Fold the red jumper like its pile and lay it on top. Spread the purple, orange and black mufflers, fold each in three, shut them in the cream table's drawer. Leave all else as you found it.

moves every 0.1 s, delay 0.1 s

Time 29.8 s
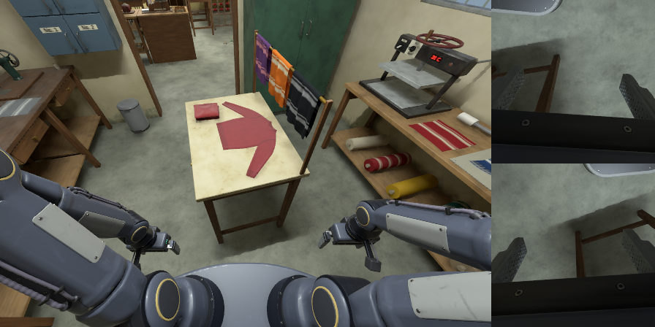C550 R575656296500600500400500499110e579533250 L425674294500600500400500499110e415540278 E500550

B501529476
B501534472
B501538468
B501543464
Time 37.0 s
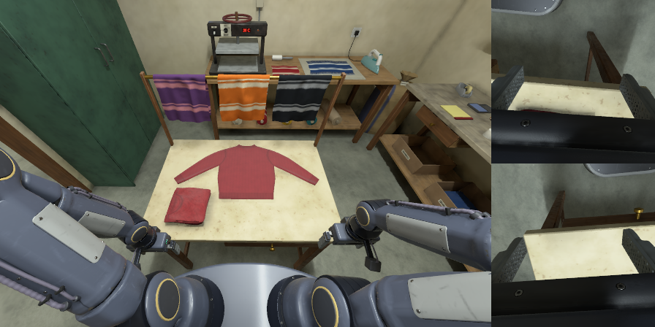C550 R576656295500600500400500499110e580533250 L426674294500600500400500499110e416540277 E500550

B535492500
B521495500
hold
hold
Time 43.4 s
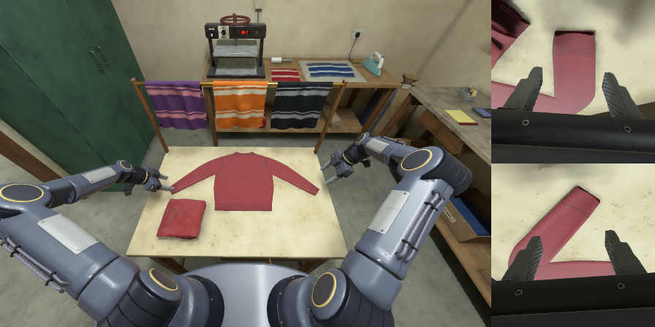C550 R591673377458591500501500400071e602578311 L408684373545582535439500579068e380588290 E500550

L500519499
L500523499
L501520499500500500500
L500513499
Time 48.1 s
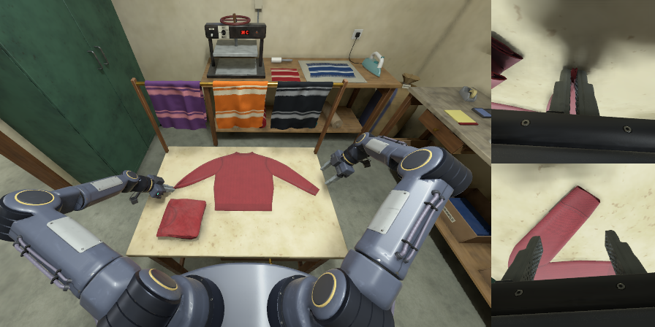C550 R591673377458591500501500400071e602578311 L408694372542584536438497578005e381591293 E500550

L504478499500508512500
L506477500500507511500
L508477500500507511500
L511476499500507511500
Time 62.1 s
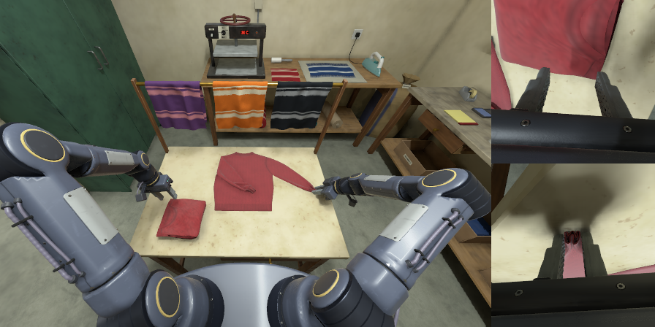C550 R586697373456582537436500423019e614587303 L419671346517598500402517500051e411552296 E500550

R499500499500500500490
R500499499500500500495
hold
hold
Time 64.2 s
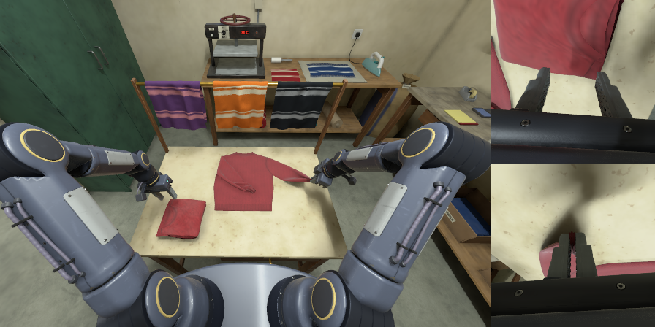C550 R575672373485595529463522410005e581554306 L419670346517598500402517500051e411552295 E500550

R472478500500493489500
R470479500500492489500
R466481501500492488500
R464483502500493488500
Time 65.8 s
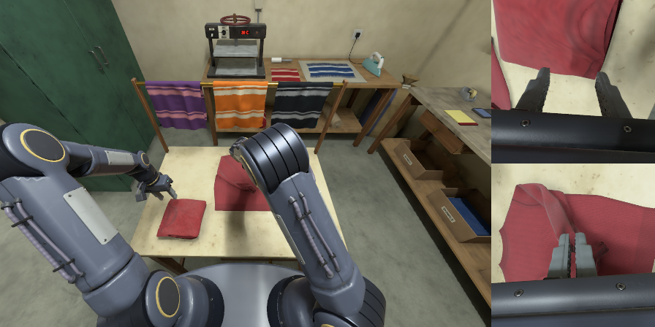C550 R512661375536587533523526406005e506559299 L419671346517598500402517500051e412552296 E500550

R472517500500493489500
R474519501500493489500
R477521501500492489500
R480522500500492489500
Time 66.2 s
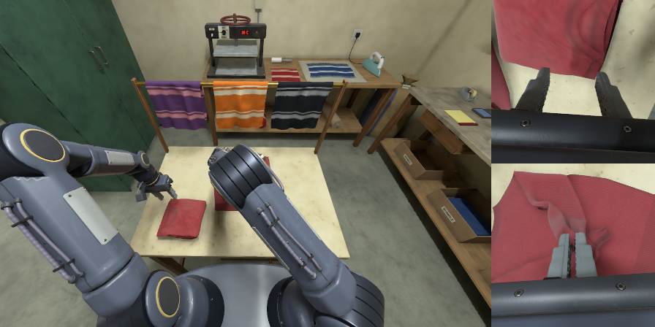C550 R500669376546580537536521409005e494572299 L419671346517598500402517500051e412552296 E500550

R484522500501492489500
R487522499500492489500
R490522500500493489500
R491521500500493489500
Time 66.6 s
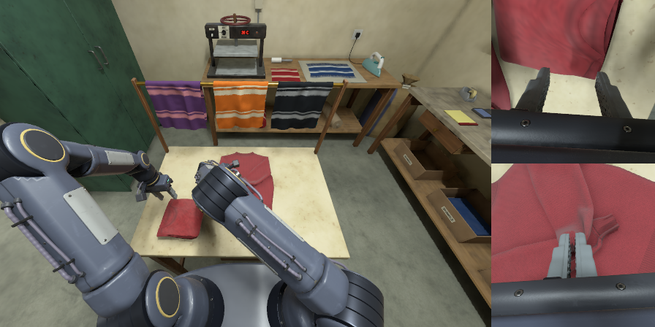C550 R494679376555572543550514414005e486586298 L419671346518598500402518500051e412552296 E500550

R494520500500492489500
R496520499500492489500
R498518499500493489500
R499517499500493490500
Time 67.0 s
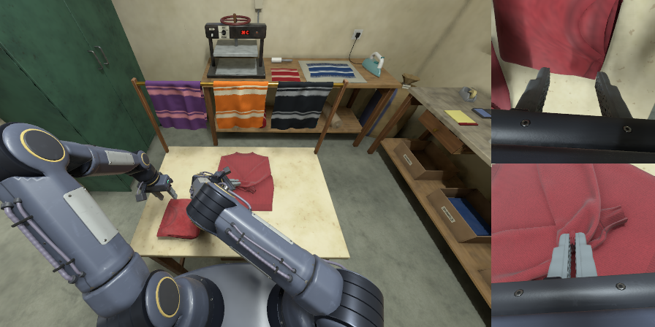C550 R491688376561562549560505420005e481599296 L419671346518598500402518500051e412552296 E500550

R500510499500495493500
hold
hold
hold
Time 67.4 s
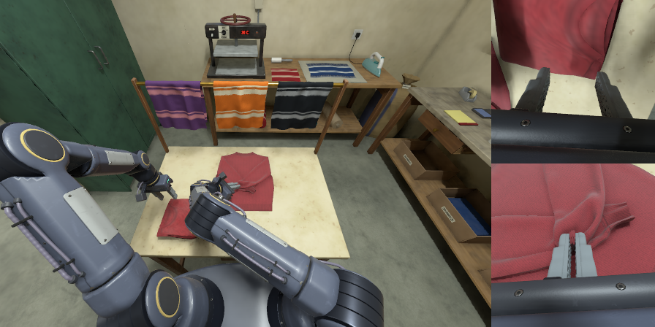C550 R490692376563557553565500424005e480603295 L420671346518598500402518500051e412552296 E500550

hold
hold
R502499500
hold
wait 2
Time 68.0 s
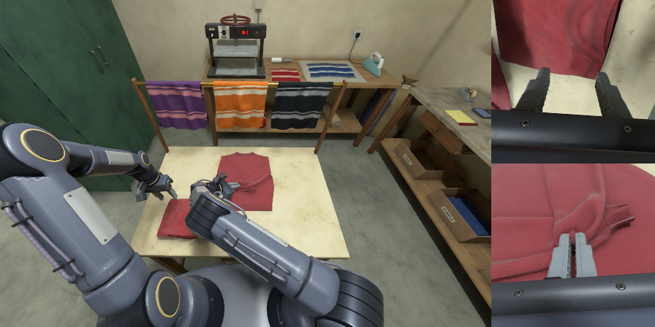C550 R491692376563557553564500424005e480603296 L419671346518598500402518500051e412552296 E500550

hold
R502500499500500500510
R501501499500500500530
R500501498
R499500497500500500540
R497499496500500500540
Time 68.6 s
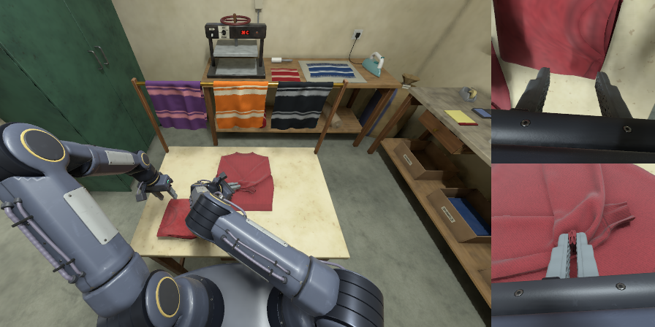C550 R490692376563557553564500423021e480603295 L419671346518598500402518500051e412552296 E500550

R495498494500500500540
R492497492500500501526
R490495491
R490491491
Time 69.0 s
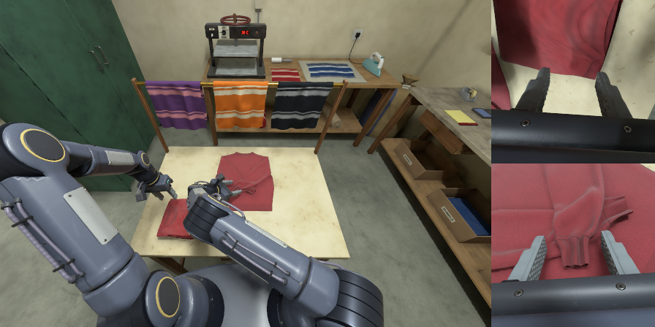C550 R487691373563558553564500423061e479602294 L419671346518598500402518500051e412552296 E500550

R490487490
R492480491e496489490
R494476493501501500500
R502481494502505504500
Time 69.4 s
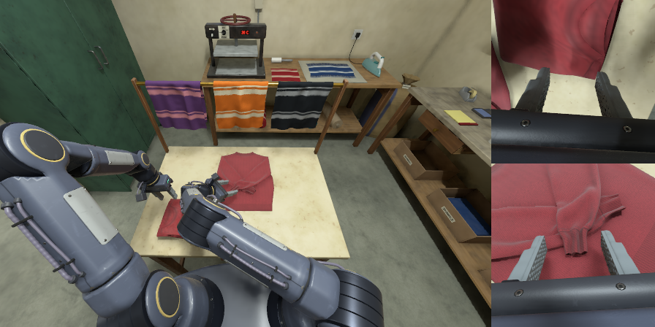C550 R483684370563557553564500423061e477597290 L420670346518598500402518500051e412552296 E500550

R508489494502509509497
R512494494502511512500
R512495494502511512500
R512495494503511511500
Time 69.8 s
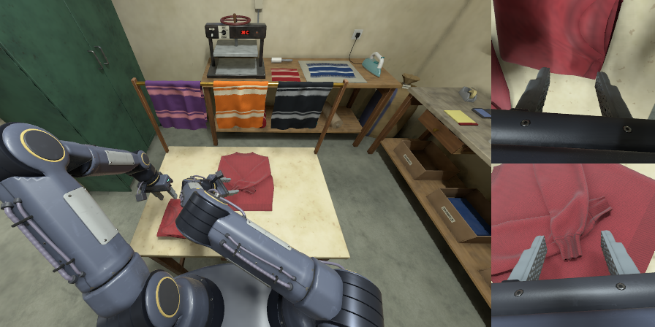C550 R487680368560565546551512415058e480589290 L420670346518598500402518500051e412552296 E500550

R511495494503511511496
R511495495503511512500
R512494495502512512500
R512494495502512512500
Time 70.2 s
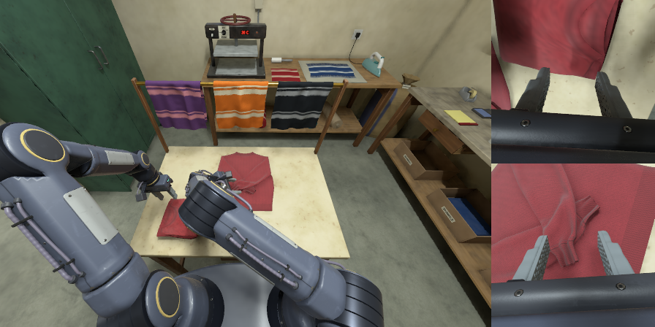C550 R491678366556574538534522409054e484581292 L419670346518598500402518500051e412552296 E500550

R511494495503511511496
R511494494503511511500
R511494494503511511500
R511495495503511512500
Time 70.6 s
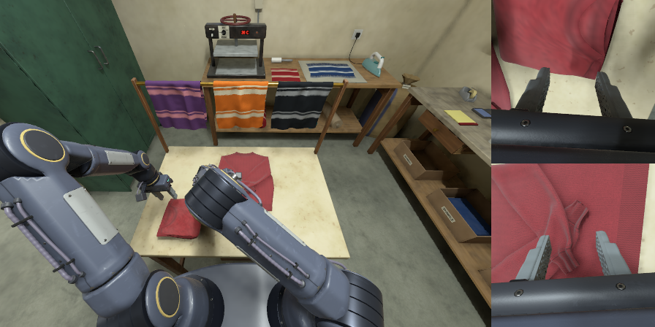C550 R496676364549581533514530406050e489573293 L419670346518598500402518500051e412552296 E500550

R510495495502511512496
R511494495502511511500
R511494495503511511500
R511494495503511512500
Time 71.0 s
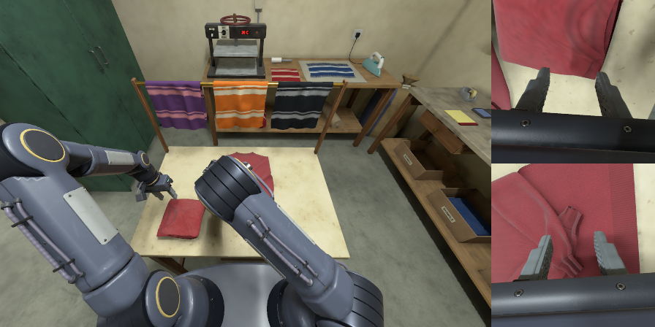C550 R500674362539587529492534406046e494566294 L419670346518598500402518500051e412552296 E500550

R509494495502510511500
R506496497501506507500
hold
hold
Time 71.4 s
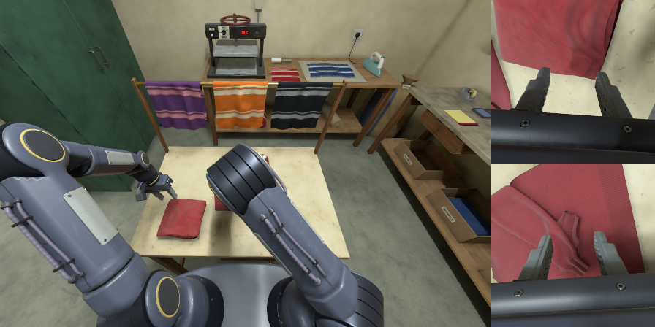C550 R502673361532591527480535408046e499562294 L419670346518598500402518500051e412552296 E500550

hold
R505499497500504501497 L507499499500500501497
R509500495500508503496 L514499499500500501494
R513500494499512505500 L520499499500500501500
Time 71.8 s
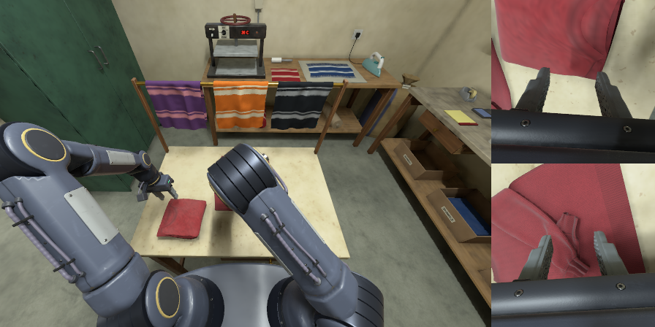C550 R504673360532591525474534410046e500561295 L422670346517599500401517500051e413552296 E500550

R514500493499514506500 L523500499500500502492
R514500492499515507500 L525501500500500502500
R514501492499515507496 L524501500500500502500
R514501493499516507500 L523501499500500502500
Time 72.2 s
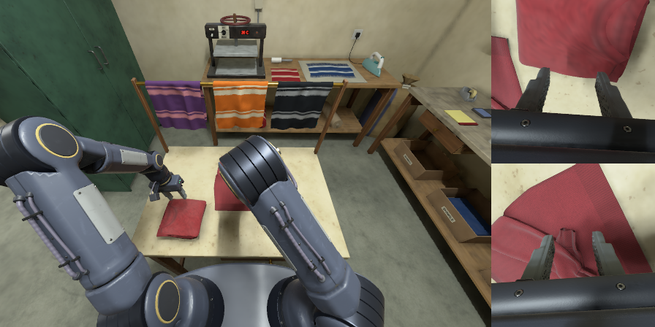C550 R509673358528595517452529417038e505558298 L431671346514599500401514500051e418551299 E500550

R514502492499516507500 L523501499
R513501493499515507500e512496506 L523502500501500502500
R512502493499515507497 L522502500500500502492
R513502493499516507500 L522502500500500502500
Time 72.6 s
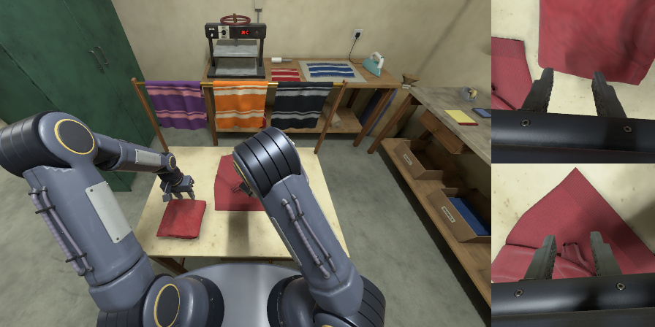C550 R515674355521597510432522430035e510556300 L441672346511599500401511500035e424550302 E500550

R512502493499516507500 L521503500500500502500
R512502493499515507500 L521504499500500502497
R511502494499515507497 L520504499500500502495
R512503493499516507500 L520504500
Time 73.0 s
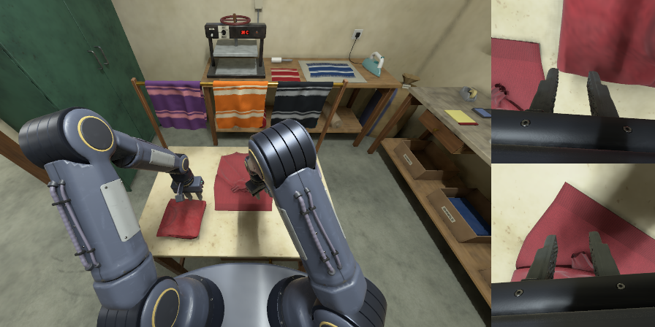C550 R519676352513599504416513447032e517554303 L449674347509600500400509500030e431550305 E500550

R511503494499516507500 L519504500501500502500
R510504494499515507500 L518506500
R510504494499515507500 L518508499
R510506494499516506500 L516511500500500501500
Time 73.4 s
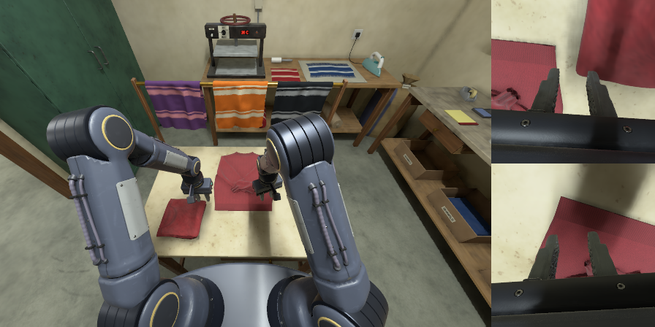C550 R524677350503600501405503468032e525553306 L457677347507600500400507500030e438552308 E500550

R510508495499516505497 L516514500
R509514495499516504500 L516516500
R508518495500516504500 L514516500
R507516495500513503500 L511514500
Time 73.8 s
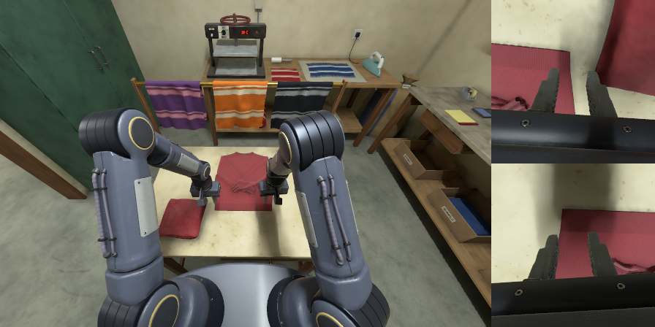C550 R527683348496600500400496492032e530555311 L463684347506600500400506500030e444556314 E500550

R505512497500509502500 L508510500
R502506498 L504504499500500501500
R501501499500501500500
R501499499
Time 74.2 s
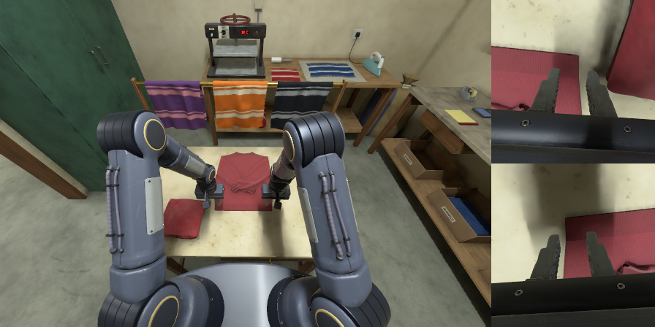C550 R529687348495600500400495500029e531557313 L465687348505600500400505500030e447558316 E500550

hold
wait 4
R499499499
L501499499
R499500499
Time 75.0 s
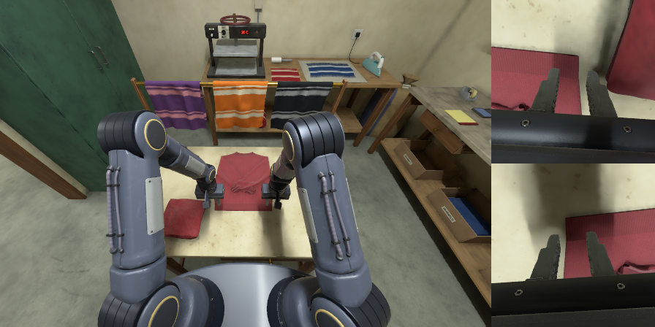C550 R528687348495600500400495500029e531557313 L465686348505600500400505500030e447558316 E500550

hold
hold
R500510499 L500511500
R500521499 L500521500
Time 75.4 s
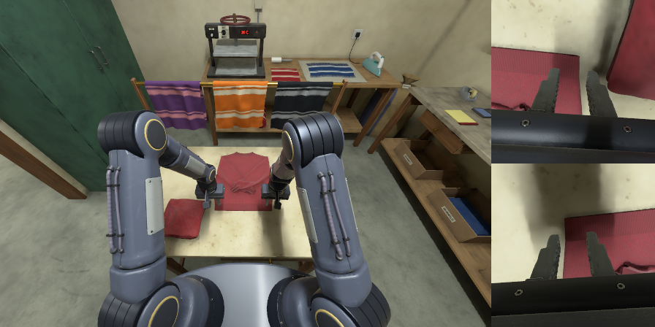C550 R528688348495600500400495500029e531559315 L465688348505600500400505500030e447559317 E500550

R501523500 L500522500
R500517500 L500517500
R501512498 L500513499
R500508498500500500494 L500509499500500500493
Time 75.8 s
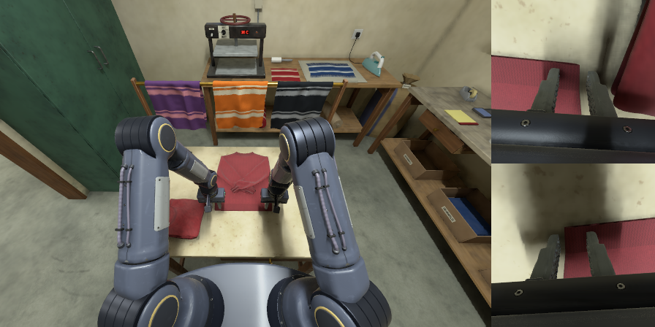C550 R528697348495600500400495500029e531565319 L465696348505600500400505500030e449565321 E500550

R499504499 L501504499
R498501500500500500488 L503501499501500500488
R497500500
R497500499500500500491 L503501499500500500491
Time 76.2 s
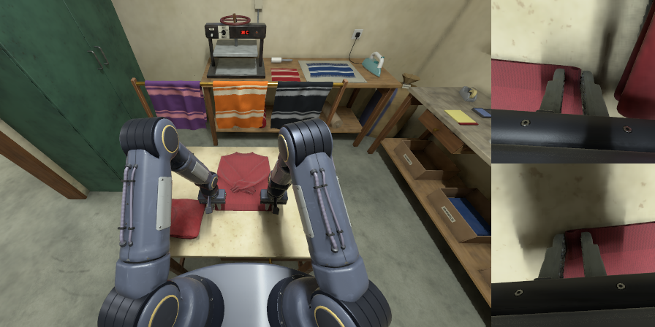C550 R528698348495600500400495500017e530566320 L466697348505600500400505500018e450566322 E500550

R495500499500500500491 L506501499500500500491
R494500499 L507501499500500500495
R496500499501500500495 L505501499500500500495
hold
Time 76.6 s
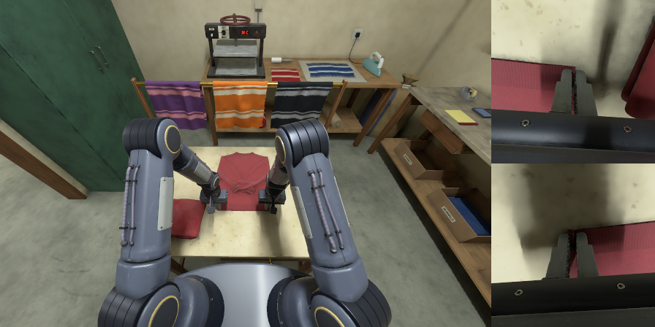C550 R526697348495600500400495500002e529566319 L468697348505600500400505500003e451566322 E500550

R499500499500500500500
hold
hold
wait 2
R500497496 L501497496
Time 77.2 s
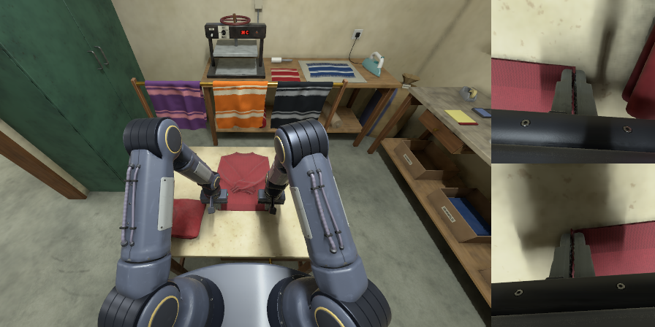C550 R525697348495600500400495500002e529566319 L468697348505600500400505500003e451566322 E500550

R500493492 L501493492
R500493488 L500493488
R500496485 L500496484
R500498482 L500498482
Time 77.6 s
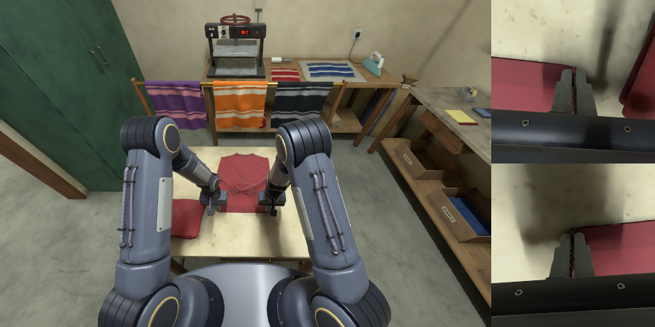C550 R525695344495600500400495500002e529563317 L468695344505600500400505500002e452563320 E500550

R500499480 L500499481
R500500480 L500499480
R500500479 L500499479
R500499478 L500499478
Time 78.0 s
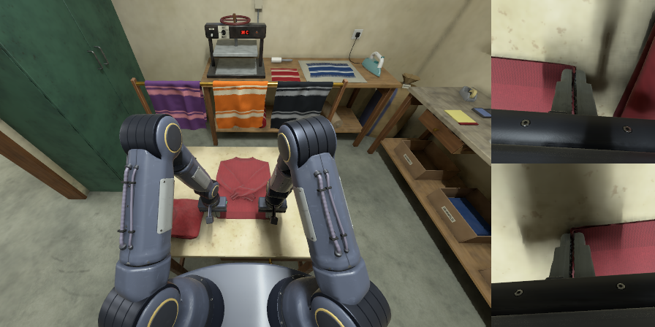C550 R525695335495600500400495500002e530561316 L468695335505600500400505500002e454561318 E500550

R500499478 L500500478
R500500478 L499500478
R500500480 L500500479
R500500481 L500500480
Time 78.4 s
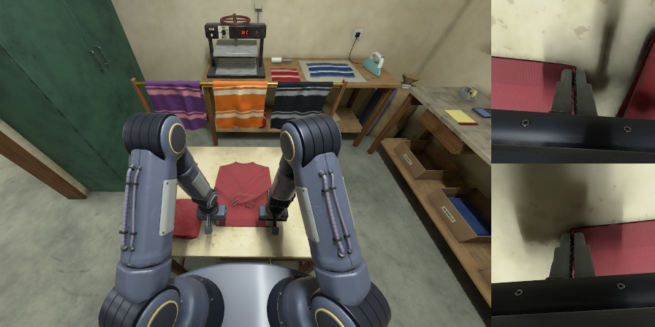C550 R525695327495600500400495500002e531559315 L468695327505600500400505500002e457559317 E500550

R500501481 L500501481
R500503485 L500503485
R500504490 L500504490
R500503494 L500502494
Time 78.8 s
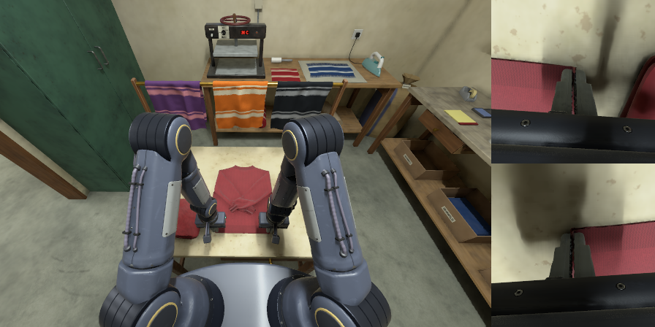C550 R525697321495600500400495500002e532560316 L468697321505600500400505500002e460560317 E500550

hold
hold
L500500499
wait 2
R502499499500500500511
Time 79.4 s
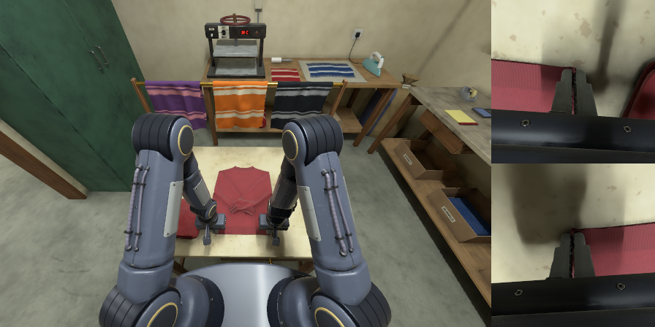C550 R525697320495600500400495500002e532560316 L468697320505600500400505500002e460560317 E500550

R505499499500500500527
R507499499
R508498499
hold
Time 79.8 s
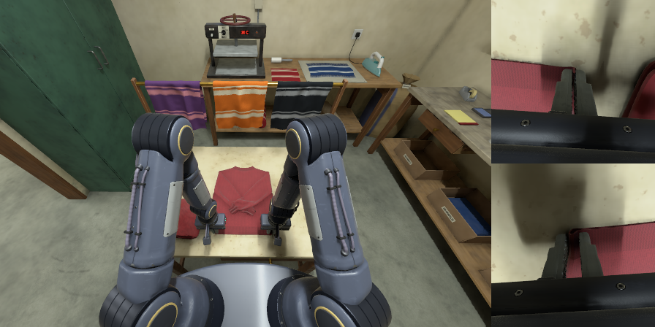C550 R528696320495600500400495500028e534560316 L468697320505600500400505500002e460560317 E500550

R502499499
hold
hold
R500494500e504495498
R501487501e505488492
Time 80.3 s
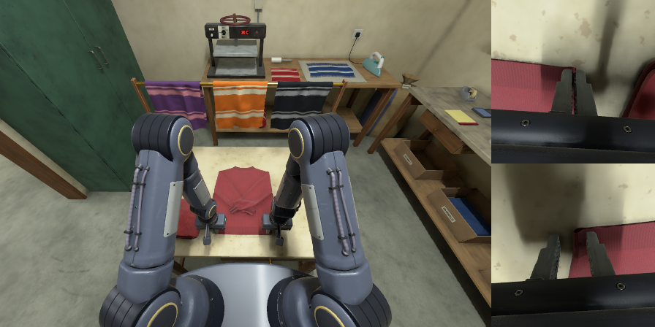C550 R528696320495600500400495500029e535559316 L468697320505600500400505500002e460560317 E500550

R499483507501500500503
R496483514503500499500
R492481525505500498500
R489478534506500498500
